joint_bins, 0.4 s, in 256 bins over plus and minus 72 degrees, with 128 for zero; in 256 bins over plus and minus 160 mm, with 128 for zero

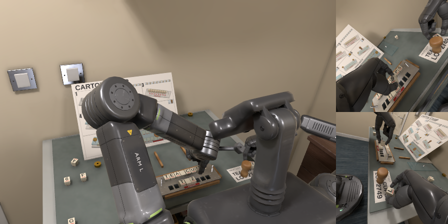R joints 116 85 -108 114 126 -63 -33, 377 -289 32, -23 19 -95, 54 84 4, 15, tips 15 26 124, 15 68 126, 6 44 74, -10 40 66, -22 39 60. L joints 146 9 -116 127 75 -53 105, 378 -54 84, 5 -2 -100, -93 36 -5, 9, tips 15 -30 124, 16 -63 126, 6 -45 63, -10 -42 56, -22 -42 51. Torso joints 188. Base. Camera -206 332 723, 78 -34 -52, -38 -92 4

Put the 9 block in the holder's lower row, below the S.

128 128 128 128 128 128 129 40 128 128 128 128 128 128 128 128 128 128 128 128 128 128 128 115 107 136 112 137 99 155 0 128 128 128 128 128 128 128 128 128 128 128 128 128 128 128 128 128 128 128
